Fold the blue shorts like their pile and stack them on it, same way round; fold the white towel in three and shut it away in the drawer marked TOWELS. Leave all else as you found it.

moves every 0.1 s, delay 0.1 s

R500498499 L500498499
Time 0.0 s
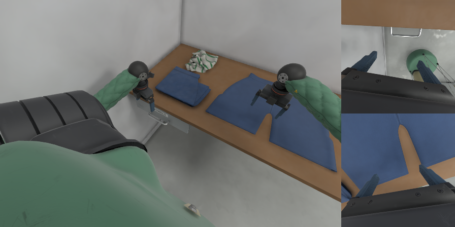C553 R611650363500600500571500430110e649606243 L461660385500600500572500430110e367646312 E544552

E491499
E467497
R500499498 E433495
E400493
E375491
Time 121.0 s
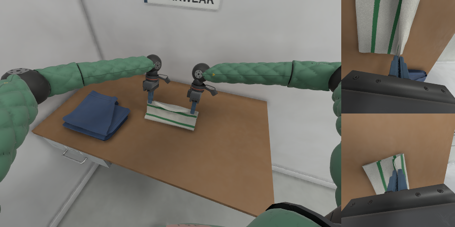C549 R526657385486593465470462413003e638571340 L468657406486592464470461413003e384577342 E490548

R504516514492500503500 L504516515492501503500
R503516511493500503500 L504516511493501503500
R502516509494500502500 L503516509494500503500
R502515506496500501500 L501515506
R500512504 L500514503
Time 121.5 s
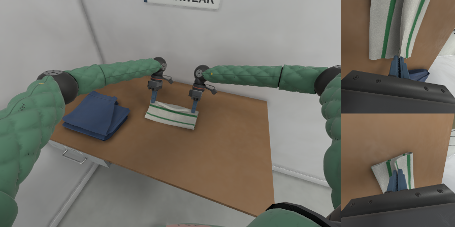C549 R529667393481585451472448419003e631579343 L471667415481585451472447420003e405583346 E490548

R499511502 L499511501
R499509500 L498509500
R500505499e491504505 L499505500500500500500
L500501499
hold
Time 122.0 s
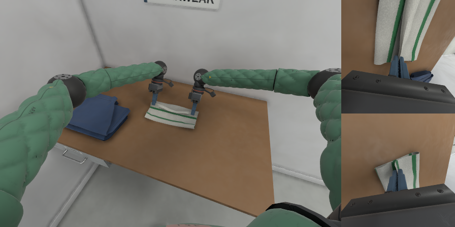C549 R529672394481585451473447420003e630580344 L471672416481585451473447420003e407586346 E490548

hold
hold
R500500499 L498500499
R501501499500500500513 L498501499500500500513
R501501499 L498501499
L499499500
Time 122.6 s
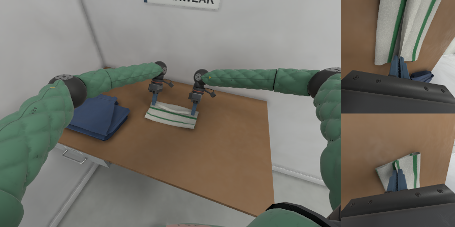C549 R529673395481585451473447420011e630580344 L471673416481585451473447420003e408586346 E490548

hold
R499498499500500500506 L500498499500500500506
R500497501502500499500 L500498500502500499500
R501497503504500498500 L501498502504500498500
R501498504507500498500 L501498504506500498500
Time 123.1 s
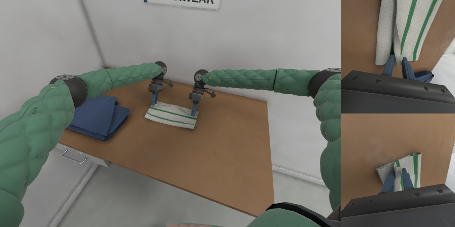C549 R530673395481586452472449419022e630580344 L471673417481586452472449419022e407586346 E490548

R502499505508500497500 L501499505508500497500e503498501
R503499507510500496500 L502499506511500496500
R502498509513500495500 L503498508513500495500
R502498509514500495500 L504498508513500495500
R503499508514500495500 L502499509514500495500
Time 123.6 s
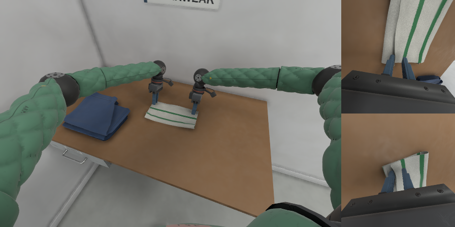C549 R531673399487593466469464412022e632577343 L472673420486593466469463412022e401583345 E490548

R503501508514500495500 L502501508515500495500
R502502508514500495500 L502502508515500494500
R502503507514500495500 L503504507513500494500
R503505505512500495500 L502505506511500495500
R502506504509500497500 L502506504509500497500
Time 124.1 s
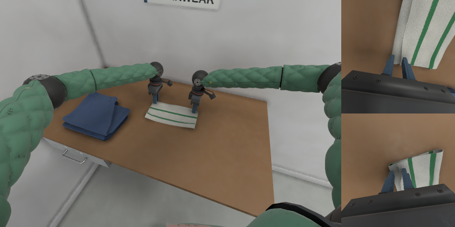C549 R533675404497600493467492406022e634574343 L474675426497600492467492406022e390584342 E490548

R501506503506500498500 L500506502506500498500
R501504501 L500504500
R499500499501500499503 L500500499501500499503
R499494498 L499494498
R499487498500500500503 L499488498501500500506e505496503
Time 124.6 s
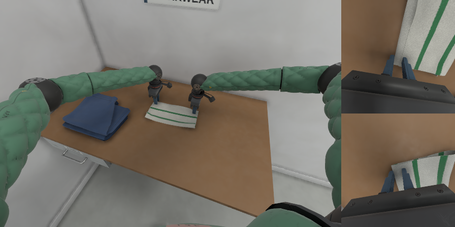C549 R534677406500600500467500406025e634574343 L475677427500600499467499406024e388585341 E490548

R499479497 L499479497e502491503
R499474496500500500503e499490503 L499473496500500500500e502491503
R498476496 L498475496e503494503
R498481497 L498482497e505497503
R499490498 L499491498
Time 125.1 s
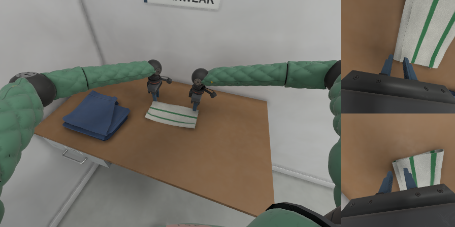C549 R533668404500600500467500406030e636569342 L475668426500600500467500406028e385580341 E490548

L499495499500500500503
L500498499
hold
hold
hold
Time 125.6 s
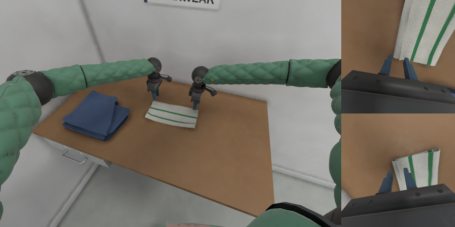C549 R533665404500600500467500406030e636568342 L474665426500600500467500406031e384578341 E490548

L497496497501501500500
L496492496501503500500
L493487495501505499500
L491483493502506499500
L489480491502507499500
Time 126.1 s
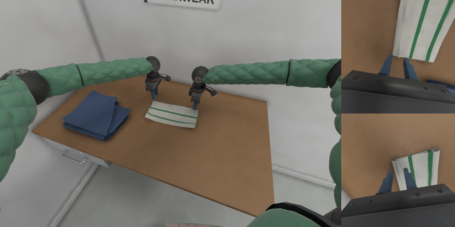C549 R533665404500600500467500406030e636568342 L472661424500600502461502408031e379576340 E490548

L489478490503508499503
L489479491503508499500
L491481492502507500500e492492497
L493485494501505500500e496492499
L495490496501504500500e500499500
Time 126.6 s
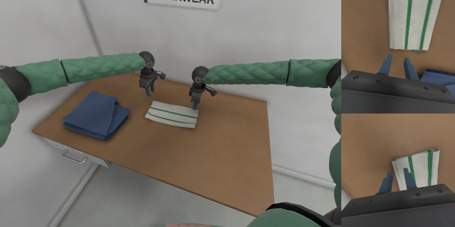C549 R533665404500600500467500406030e636569342 L467651421502600506450506414034e371570337 E490548

L497495497e503503501
L498497498
hold
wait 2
R501498498 B500500501
R504498498500501500500 B500500503
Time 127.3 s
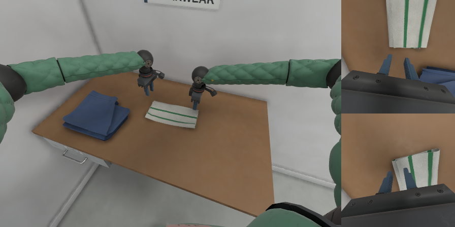C549 R533666404500600500467500406030e636569342 L467651420502600506448507415034e370569337 E490548

R508498497 B500500506
R511499497501502500500 B500500508
R513499496501502500500 B500500510
R515498495500503500500 B500500512
R518498495500503500500 B500500515
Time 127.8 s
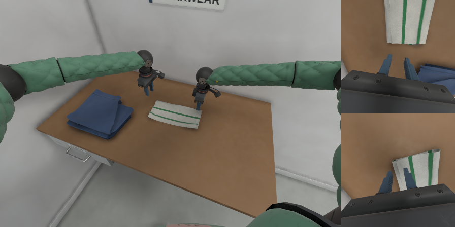C549 R540666403500600500464500407030e641568338 L467651420502600506448507415034e370569337 E490548

R522498494500503500500 B500500517
R523498493500503499500 B500500518
R525498493500504499500 B500500519
R526498492500504500500 B500500521
R529498490500504500500 B500500522
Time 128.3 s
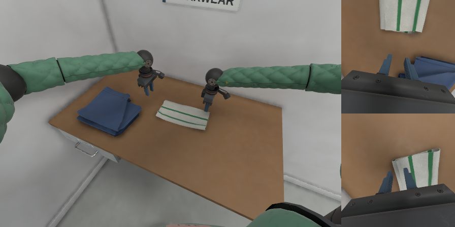C549 R551666400500600500458500409030e649568331 L467651420502600506448507415034e371570337 E490548

R530499489500505500500e515497485 B500500524
R529499489500505500500 B500500523
R530498489500505500500 B500500524
R530498488500505500500 B500500525
R530498487500505500500 B500500525
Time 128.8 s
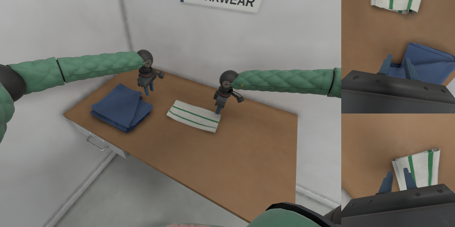C549 R569665394500600501450500414030e660565318 L466650420502600507448507415034e369569337 E490548

R529498487500504500500 B500500524
R528499487500504500500 B500500523
R526499487500504499500 B500500522
R525499487499504499500 B500500521
R524498487500504500500 B500500521
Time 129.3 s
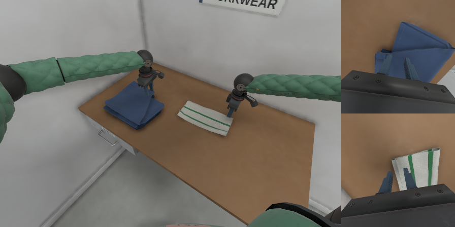C549 R583665388500600500443500418030e668563306 L466650421502600507448507415034e369570337 E490548

R522498487500504500500e509496486 B500500520
R520498488500504500500e506495490 B500500517
R517498490500503500500e505498491 B500500515
R515498491500502500500 B500500513
R512499492500502500500 B500500511
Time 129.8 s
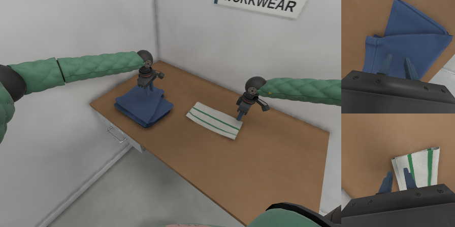C549 R593666382500600500438500421030e674562296 L466651421502600506448507415034e369570337 E490548

R510498494 B500500509
R507498495500501500500 B500500507
R503498496 B500500505
hold
hold
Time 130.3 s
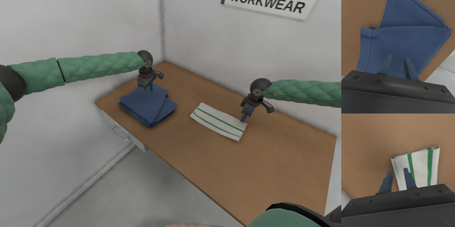C549 R597666380500600500437500422030e675561293 L466651421502600506448507415034e369570337 E490548

R500498499
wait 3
L496499496
L492499494501501499500
L486499490502502499500
L482499486503502498500
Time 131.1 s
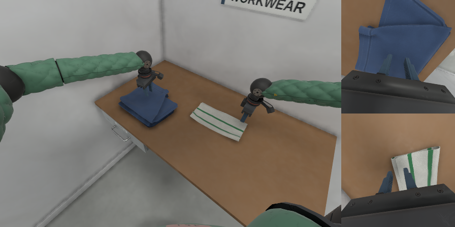C549 R597666380500600500437500422030e675561293 L464651420502600507448507415034e367570336 E490548

L476500482503503497500
L472501479503503497500
L468501477504504497500e469502477
L466501475504504497500
L464501473504505496500
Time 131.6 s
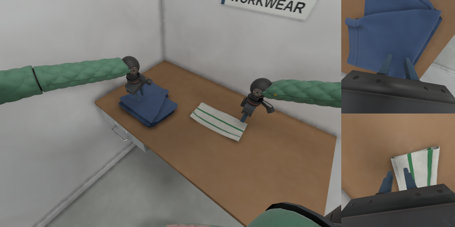C549 R597666380500600500437500422030e675561293 L450652410508599514443516420034e347570322 E490548

L464503472504505496500
L463503472505505496500
L465502473505505496503e469502465
L466503474505505496500e471500465
L471503476504504496500
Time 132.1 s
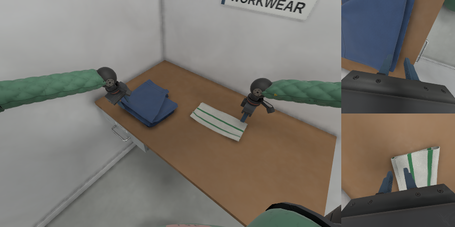C549 R597666381500600500437500422030e676561293 L431653396517596521437527427037e327571302 E490548

L474504478504504497500
L476505480504504497500
L479507482504502496500
L481510482504500495500
L483514483505499495500
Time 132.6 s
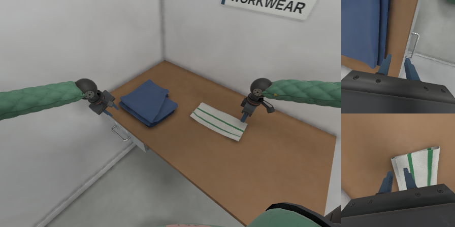C549 R598666381500600500437500422030e676561293 L419657386524593527436536433037e316573285 E490548

L483518484505499496500
L484522484504499496500
L485524485504499495500
L487526487505499495500e495509484
L488527489504499496500e497511487
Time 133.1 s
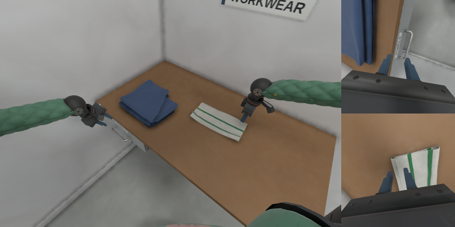C549 R598666381500600500437500422030e676561294 L410668379532588535440547435037e311578272 E490548

L492525492504500497500e500512493
L494525495503499497500
L498524498503499497500
L501524502503499497500
L504526504503500498500
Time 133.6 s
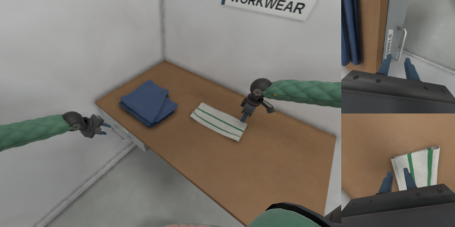C549 R598666381500600500437500422030e676561294 L407681377536584540444554437037e311583269 E490548

L505526506503500498500
L506525506
L505521505502499499500
L504515504
L503510503501499499500
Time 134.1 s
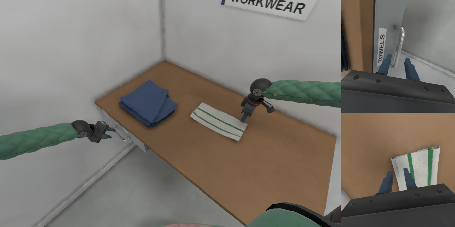C549 R598666381500600500437500422030e676561294 L410695380538582543446558439037e315591272 E490548

L501504501
L500501499
hold
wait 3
L499500499
hold
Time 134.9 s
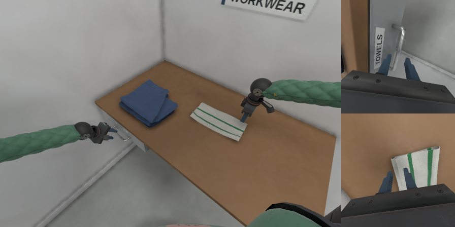C549 R598666381500600500437500422030e676561294 L411698381539581544447559439037e316594273 E490548

hold
hold
L501501501
L503505503500500500497
L506510506
L508513508
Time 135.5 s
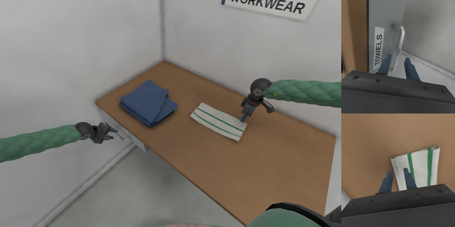C549 R598666381500600500437500422030e676561294 L411699382539581544447559439037e316595274 E490548

L508514508
L507513508
L506510506
L504507504
L503503502
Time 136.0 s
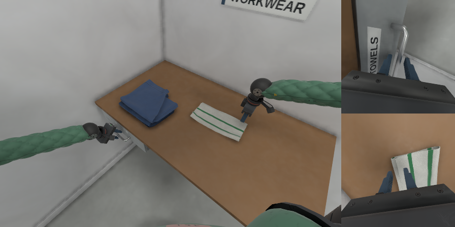C549 R598666381500600500437500422030e676561293 L415707386539581544447559439034e321600279 E490548

hold
hold
L499499498500500500495
hold
L499499499500500500495
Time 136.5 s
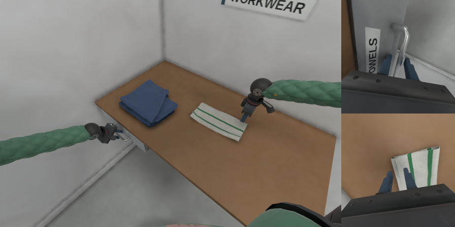C549 R598666381500600500437500422030e676561294 L416708387539581544447559439029e322601280 E490548

L499499499500500500495
hold
L500498499501500500495
L500498499501500500495
hold
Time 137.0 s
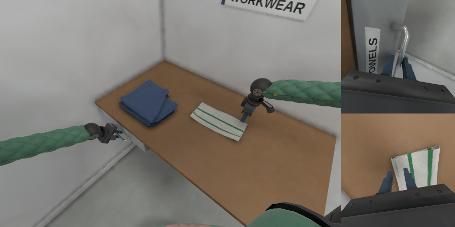C549 R598666381500600500437500422030e676561293 L416708387538581545447559439024e322601280 E490548

L500499499500500500495
hold
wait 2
L499499499500500500495
hold
L500499499500500500495
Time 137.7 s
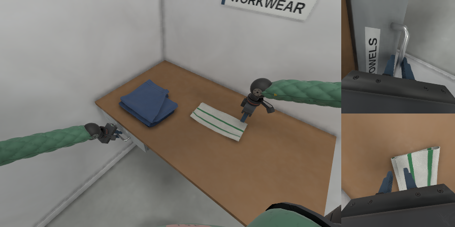C549 R598666381500600500437500422030e676561294 L416708387538581544447559439017e322601280 E490548

hold
L500499499500500499496
hold
L499498499500500500496
hold
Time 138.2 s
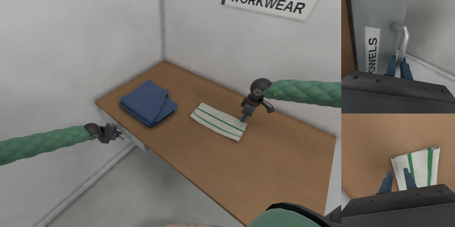C549 R598666381500600500437500422030e676561294 L416708387539581544447559439012e322601280 E490548

L500498499500500500496
hold
hold
hold
hold
hold
L500498499501501500500
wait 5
L498498497
L496498495
L493498491
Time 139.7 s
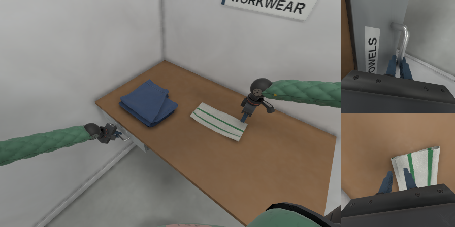C549 R598666381500600500437500422030e676561293 L416708386539581544447559439012e322601279 E490548

L490498487
L487498483
L485498481
L483498479
L482498478e491490488
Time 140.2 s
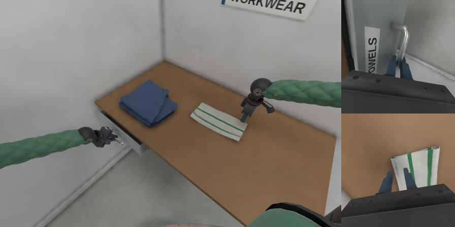C549 R598666381500600500437500422030e676561293 L409708379539581544447559439012e317598272 E490548

L480498476e491490487
L480498476e491490486
L480498475
L480498475
L481498476
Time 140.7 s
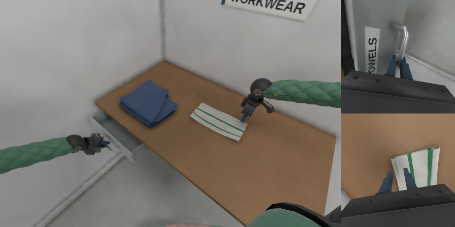C549 R598666381500600500437500422030e676561293 L399708367539581544447559439012e311593261 E490548

L481498477
L483498479
L485498481
L487498484500500501500
L489499487
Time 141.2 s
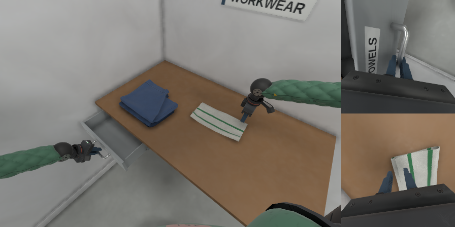C549 R598666381500600500437500422030e676561294 L391708358539581544447559439012e307588253 E490548

L492499490
L494499493
hold
L499499498
hold
hold
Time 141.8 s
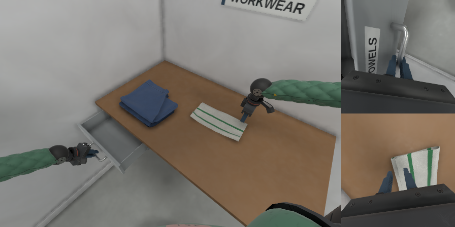C549 R598666381500600500437500422030e676561294 L388708355539581544447559439012e306587251 E490548

L496499494
L492499490
L490499488
L491499488
L491499488
L491499488
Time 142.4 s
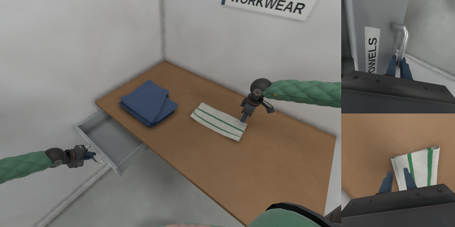C549 R598666381500600500437500422030e676561294 L385708351539581544447559439012e304584246 E490548

L491499488
L491499488
L491499489
L491499489
L491499488
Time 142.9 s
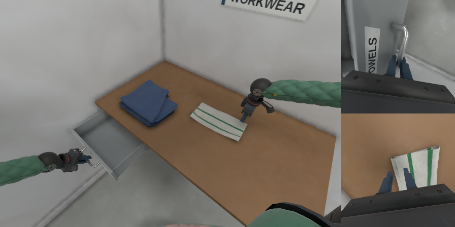C549 R598666381500600500437500422030e676561294 L380708346539581544447559439012e303582243 E490548

L491499488
L491499489
L491499488
L491499488
L491499489
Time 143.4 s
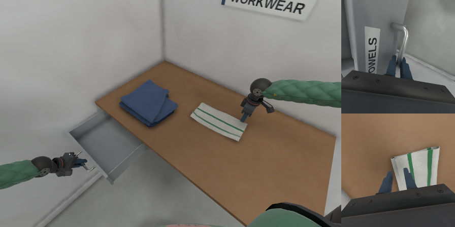C549 R598666381500600500437500422030e676561294 L375708340539581544447559439012e302579237 E490548

L494499492
hold
hold
hold
L498499497
L496499494
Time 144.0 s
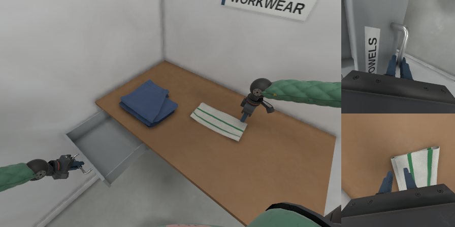C549 R598666381500600500437500422030e676562294 L373708338539581544447559439012e301578236 E490548

L494499492
L494499492
L494499492
L494499492
L494499492
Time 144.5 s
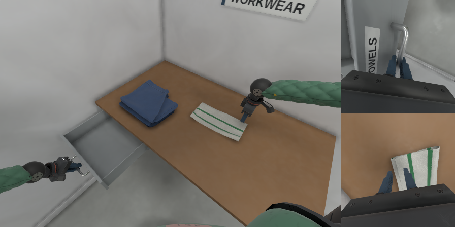C549 R598666381500600500437500422030e676562294 L371708335539581544447559439012e301576234 E490548

L495499493
L495499493
L494499492
hold
hold
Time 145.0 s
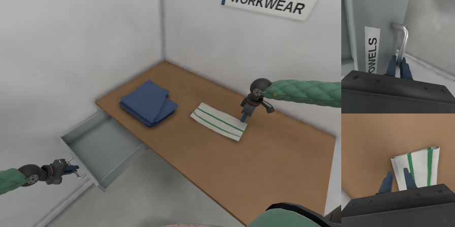C549 R598666381500600500437500422030e676562294 L368708332539581544447559439012e300574231 E490548

hold
L500499499500500501510
L500499499500500501504
hold
L500499499501501500500
